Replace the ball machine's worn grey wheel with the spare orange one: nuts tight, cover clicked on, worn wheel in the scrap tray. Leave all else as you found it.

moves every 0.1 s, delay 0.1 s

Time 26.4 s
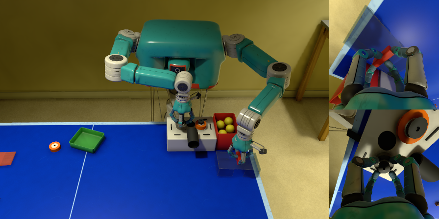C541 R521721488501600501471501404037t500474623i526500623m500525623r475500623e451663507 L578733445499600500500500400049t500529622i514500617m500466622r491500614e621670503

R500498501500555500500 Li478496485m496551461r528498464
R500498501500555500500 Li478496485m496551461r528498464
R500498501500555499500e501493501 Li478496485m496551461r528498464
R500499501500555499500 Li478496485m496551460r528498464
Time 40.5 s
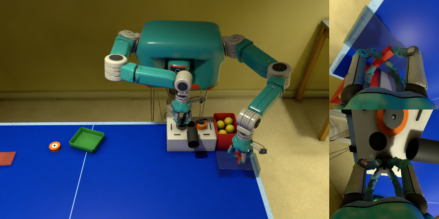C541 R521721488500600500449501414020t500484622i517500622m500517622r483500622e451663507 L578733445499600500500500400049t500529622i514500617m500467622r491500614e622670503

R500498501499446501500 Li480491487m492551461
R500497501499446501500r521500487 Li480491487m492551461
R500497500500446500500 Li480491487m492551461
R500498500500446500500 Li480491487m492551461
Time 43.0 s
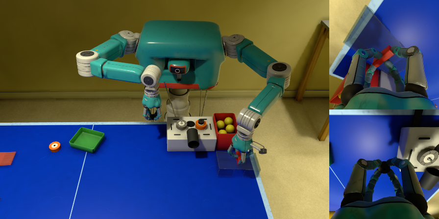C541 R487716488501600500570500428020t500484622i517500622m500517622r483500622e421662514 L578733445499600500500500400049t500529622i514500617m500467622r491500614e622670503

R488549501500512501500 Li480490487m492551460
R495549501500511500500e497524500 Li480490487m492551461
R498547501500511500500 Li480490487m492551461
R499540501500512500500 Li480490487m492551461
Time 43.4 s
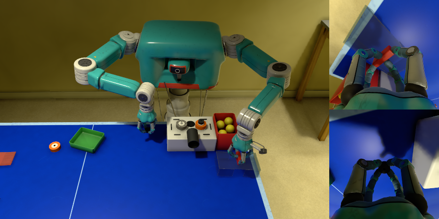C541 R482737488500600501556501417020t500484622i517500622m500517622r483500622e416672515 L578733445499600500500500400049t500529622i514500617m500467622r491500614e622670503

R500528501500512500500 Li480490487m492551460
R500516500499509500500t500509495i487500493m501488494r512499494 Li480490487m492551460
R500506500t500501500i499500500m500499500r501500500 Li480490487m492551461
R500500501500501500500t500499500i501500500m500501500r499500500 Li480490487m492551461
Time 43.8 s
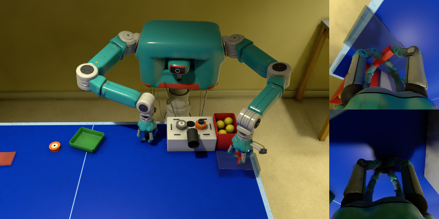C541 R482749488500600500543500410021t500483622i517500622m500518622r483500622e416680515 L578733445499600500500500400049t500529622i514500617m500467622r491500614e622670503

Rt500497500i502500500m500502500r498500500 Li480490487m492551461
Rt500496500i503500500m500503500r497500500 Li480490487m492551460
Rt500492500i508500500m500508500r492500500 Li480490487m492551460
Rt500493500i508500500 Li480490487m492551461
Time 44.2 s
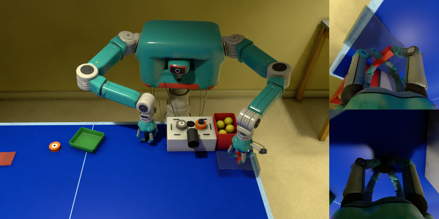C541 R482749488500600501543501410031t500478623i521500623m500522622r478500623e417680515 L578733445499600500500500400049t500529622i514500617m500467622r491500614e622670503

Rt500495500 Li480490487m492551461
R500494501500501500500 Li480490487m492551461
R500483501500504500500m500501501 Li480490487m492551460
R501469501500507500500t500492501i507500501m500507501r492500501 Li480490487m492551460
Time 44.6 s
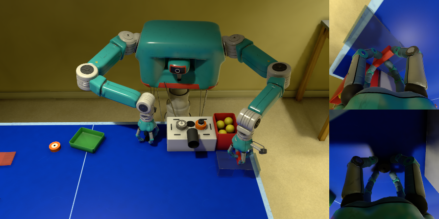C541 R482746488500600501540501409041t500473623i527500623m500527623r473500623e416679515 L578733445499600500500500400049t500529622i514500617m500467622r491500614e622670503

R502455501500508499500t500488500i512500500m500512500r488500500 Li480490487m492551461
R502448501500508500500t500489500i511500500r489500500 Li480490487m492551461
R505446501500508500500t500494500 Li480490487m492551461
R512448501500509500500i503500500m500503500 Li480490487m492551460
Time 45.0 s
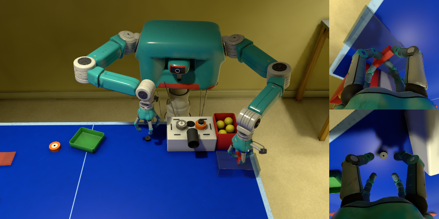C541 R483725488500600501529500404064t500461623i538500623m500538623r462500623e416668515 L578733445499600500500500400049t500529622i514500617m500467622r491500614e622670503

R524455501500509500500 Li480490487m492551460
R537466501500508500500 Li480490487m492551461
R547481501500508500500e541487487 Li480490487m492551461
R553493502500508500500e548492487 Li480490487m492551461
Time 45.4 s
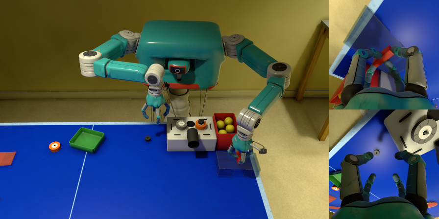C541 R498711488500600501516501401065t500461623i539500623m500539623r461500623e429660511 L578733445499600500500500400049t500529622i514500617m500467622r491500614e622670503

R555499502500508500500 Li480490487m492551460
R549506502499508500500 Li480490487m492551460
R537522502499508500500 Li480490487m492551461
R523532501500507499500 Li480490487m492551461
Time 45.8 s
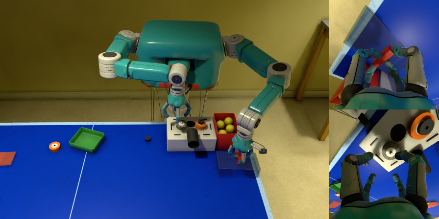C541 R519715488499600500504500400065t500461623i539500623m500539623r461500623e449661507 L578733445499600500500500400049t500529622i514500617m500467622r491500614e622670503

R510530501500504499500 Li480490487m492551461
R502522501t500507500i494500500m500493500r507500500 Li480490487m492551460
R500511501t500506500i495500500m500495500r505500500 Li480490487m492551460
R499504501t500515496i478500494m500478494r522500494 Li480490487m492551461
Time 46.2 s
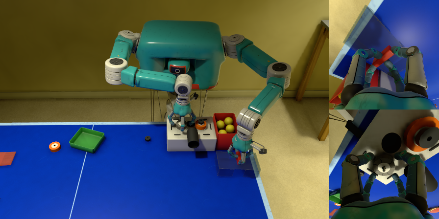C541 R521726488500600501500501400057t500466623i536500623m500535623r465500623e451667506 L578733445499600500500500400049t500529622i514500617m500467622r491500614e622670503

Rt500504500i496500500m500496500r504500500 Li480489487m492551461
R500499501 Li480489487m492551460
Rt500514495i480500493m500480493r520500493 Li480489487m492551460
Rt500530485i460500476m500460476r540500476 Li480489487m492551461
R500496501t500536477i454500464m500454464r547500464 Li480489487m492551461
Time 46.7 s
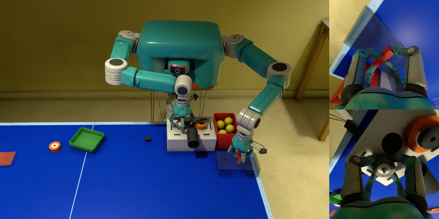C541 R521726488500600500501500400044t500471622i529500622m500529622r471500622e451667506 L578733445499600500500500400049t500529622i514500617m500467622r491500614e622670503

R500488501t500532480i457500469m500457468r543500468 Li480489487m492551461
R500479501t500530483i460500473m500459472r541500472 Li480489487m492551460
R499471501t500528484i461500475m500461474r539500474 Li480489487m492551460
R491468500500502500500t500528485i462500476m500461475r539500475 Li480489487m492551461
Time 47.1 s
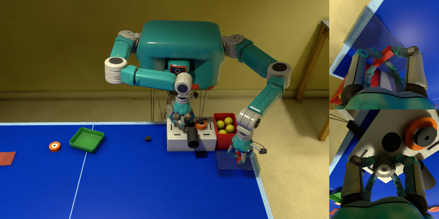C541 R521720488500600500501500400043t500472622i528500622m500528622r472500622e451663507 L578733445499600500500500400049t500529622i514500617m500467622r491500614e622670503

R474474500500507500500t500527486i462500477m500462476 Li480489487m492551461
R459483499500512500500r538500476 Li480489487m492551461
R451492499500514500500i463500477 Li480489487m492551460
R450498499500514500500 Li480489487m492551460
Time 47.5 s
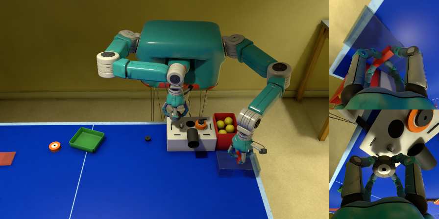C541 R508711487500600500488500401043t500472622i528500622m500528622r472500622e436659509 L578733445499600500500500400049t500529622i514500617m500467622r491500614e622670503

R450501499500513500500 Li480489487m492551461
R450502499500513500500e458499516 Li480489487m492551461
R449503499500514500500t500526486i463500478m500463477r537500477e459498519 Li480489487m492551460
R449505499500514501500 Li480489487m492551460
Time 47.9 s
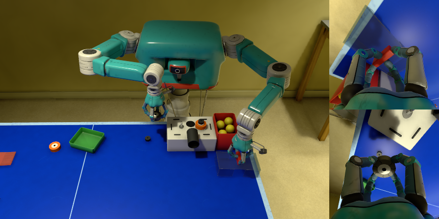C541 R489712487501600500471500404043t500472622i528500622m500528622r472500622e421659514 L578733445499600500500500400049t500529622i514500617m500467622r491500614e622670503

R449507499501513501500 Li480489487m492551461
R450508498501513500500t500527486r538500476 Li480489487m492551461
R450509498500514500500i463500477m500462476 Li480489487m492551461
R451510499499514500500 Li480489487m492551460
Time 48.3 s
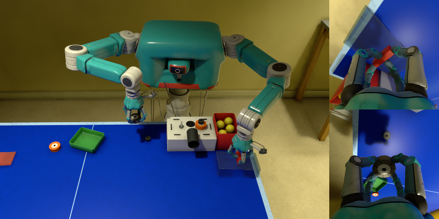C541 R467715486501600501452501412043t500472622i528500622m500528622r472500622e405660524 L578733445499600500500500400049t500529622i514500617m500467622r491500614e622670503

R451510499500513501500 Li480489487m492551460
R450510499500513501500 Li480489487m492551461
R451510498500513500500 Li480489487m492551461
R451510498500514500500e482500524 Li480489487m492551461
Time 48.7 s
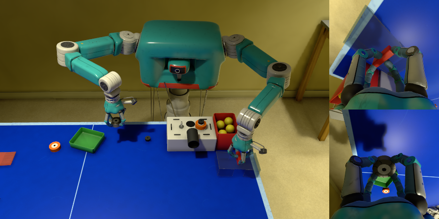C541 R442721485500600500433500426043t500472622i528500622m500528622r472500622e391663538 L578733445499600500500500400049t500529622i514500617m500467622r491500614e622670503

R451509499500514500500e484497524 Li480489487m492551460
R451510499500513500500 Li480489487m492551460
R454512499499513501500 Li480489487m492551461
R461515499499514501500 Li480489487m492551461
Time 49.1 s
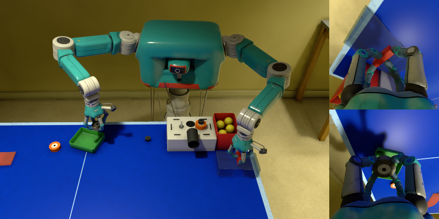C541 R421726484501600500419501441043t500472622i528500622m500528622r472500622e385663548 L578733445499600500500500400049t500529622i514500617m500467622r491500614e622670503

R474515500500514500500i463500478 Li480489487m492551461
R487513500500511500500 Li480489487m492551460
R495507501500506500500 Li480489487m492551460
Li480489487m492551461
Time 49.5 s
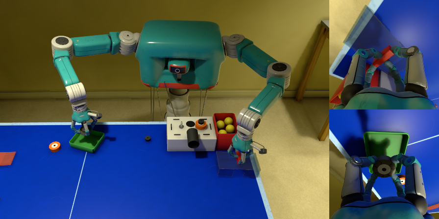C541 R411733484500600500410500457043t500472622i528500622m500528622r472500622e383665550 L578733445499600500500500400049t500529622i514500617m500467622r491500614e622670503

Li480489487m492551461
Li480489487m492551461
R501501500 Li480489487m492551460
R502510498 Li480489487m492551460
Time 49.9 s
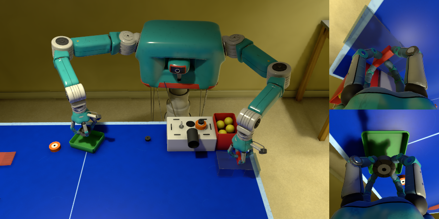C541 R411733484500600500410500457043t500472622i528500622m500528622r472500622e383665550 L578733445499600500500500400049t500529622i514500617m500467622r491500614e622670503

R502520498 Li480489487m492551461
R500527499500501500500 Li480489487m492551461
R500528500 Li480489487m492551461
R500522501 Li480489487m492551460
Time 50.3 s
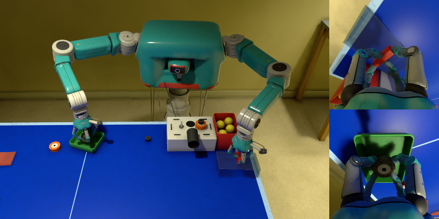C541 R412743483501600500409501458043t500472622i528500622m500528622r472500622e384668548 L578733445499600500500500400049t500529622i514500617m500467622r491500614e622670503

R500514501t500517493i476500490m500475489r525500488 Li480489487m492551460
R500506501t500503499i495500499m500495499r505500499 Li480489487m492551461
R500501501t500499500i501500500m500501500r499500500 Li480489487m492551461
Rt500498500i502500500m500502500r498500500 Li480489487m492551461
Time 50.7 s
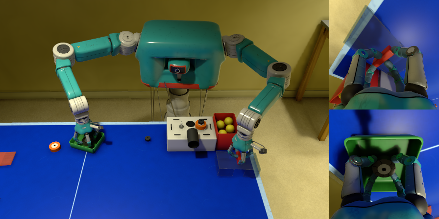C541 R412748483500600500409500458046t500470622i530500622m500530622r470500622e384672547 L578733445499600500500500400049t500529622i514500617m500467622r491500614e622670503

Rt500497500i503500500m500503500r497500500 Li480489487m492551460
Rt500494500i506500500m500506500r494500500 Li480489487m492551461
Rt500494501i506500501m500506501r493500501 Li480489487m492551461
Rm500505501 Li480489487m492551461
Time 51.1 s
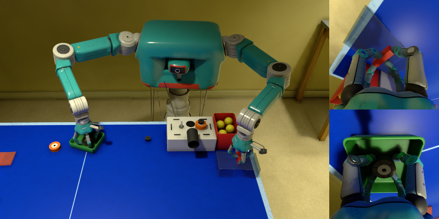C541 R412749483500600500409501458057t500465622i535500623m500535623r465500623e384672546 L578733445499600500500500400049t500529622i514500617m500467622r491500614e622670503

R500497501 Li480489487m492551460
R500488501t500499500i502500500m500502500 Li480489487m492551460
R500476500t500499500 Li480489487m492551461
R495464499 Li480489487m492551461
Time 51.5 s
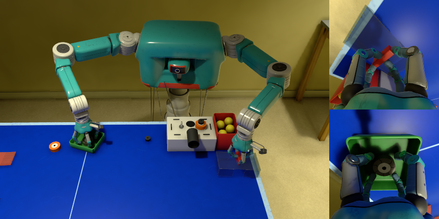C541 R412746483500600500409500458062t500463623i537500623m500538623r462500623e384671547 L578733445499600500500500400049t500529622i514500617m500467622r491500614e622670503

R488459498t500498500i502500500m500502500r498500500 Li480489487m492551461
R472469495500497500500 Li480489487m492551461
R458484492500494500500 Li480489487m492551460
R451494490500493500500 Li480489487m492551461
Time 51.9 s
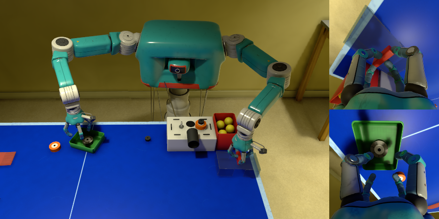C541 R400732481501600500411501454065t500461623i539500623m500539623r461500623e383666550 L578733445499600500500500400049t500529622i514500617m500467622r491500614e622670503

R450498489500492500500e502500496 Li480489487m492551461
R452500490500492501500e503504493 Li480489487m492551461
R454502491500492501500e504508491 Li480489487m492551461
R467509494500492500500 Li480489487m492551461
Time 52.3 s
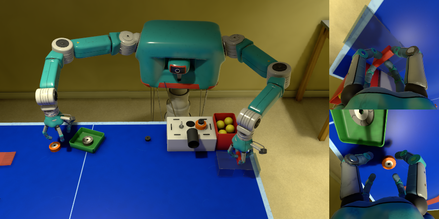C541 R382732476500600500416500445065t500461623i539500623m500539623r461500623e383666549 L578733445499600500500500400049t500529622i514500617m500467622r491500614e622670503

R482513497500493500500 Li480489487m492551461
R494510499500495501500 Li480489487m492551461
R498503500 Li480489487m492551461
Li480489487m492551461
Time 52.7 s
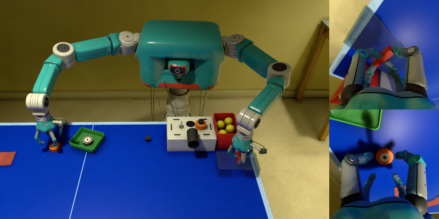C541 R374737475500600500422501438065t500461623i539500623m500539623r461500623e385670546 L578733445499600500500500400049t500529622i514500617m500467622r491500614e622670503

Li480489487m492551461
R501499501 Li480489487m492551461
R501504500500493500500 Li480489487m492551461
R501511500500485500500 Li480489487m492551461
R502518500500481500500 Li480489487m492551461
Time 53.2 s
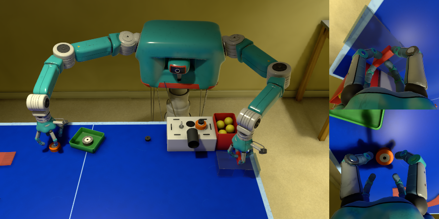C541 R375738475500600500426501433065t500461623i539500623m500539623r461500623e385671545 L578733445499600500500500400049t500529622i514500617m500467622r491500614e622670503

R502522499500480500500 Li480489487m492551461
R501519500500480500500 Li480489487m492551461
R500514500500482500500t500503500i497500500m500497500r503500500 Li480489487m492551461
R500508501500488500500t500511500i488500500m500488500r512500500 Li480489487m492551461
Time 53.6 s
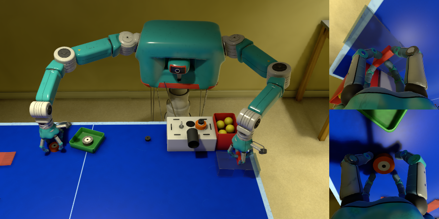C541 R375748474500600501452501412065t500461623i539500623m500539623r461500623e386676544 L578733445499600500500500400049t500529622i514500617m500467622r491500614e622670503

R500504501t500509498i487500497m500487497r513500497 Li480489487m492551461
Rt500501500i498500500m500498500r502500500 Li480489487m492551461
Rt500503500i497500500m500497500r503500500 Li480489487m492551461
Rt500517495i476500491m500476491r524500491 Li480489487m492551461
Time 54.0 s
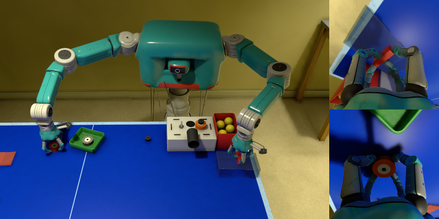C541 R375749474500600501456501410050t500468623i531500623m500531623r469500623e386677543 L578733445499600500500500400049t500529622i514500617m500467622r491500614e622670503

Rt500532484i458500474m500458474r543500474 Li480489487m492551461
R500497501t500536477i453500463m500454463r547500463 Li480489487m492551461
R501488501t500532481i457500469m500458469r543500469 Li480489487m492551461
R503476501t500529484i460500474m500460474r540500473 Li480489487m492551461
